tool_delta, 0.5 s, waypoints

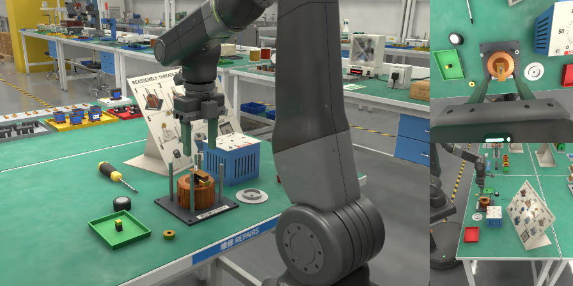R -33 314 891, 0 100 0, 77 0 64, 61. Base. Camera 469, 0 32 95, 100 -1 0

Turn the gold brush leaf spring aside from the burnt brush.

R500500534500500500473 B500500500
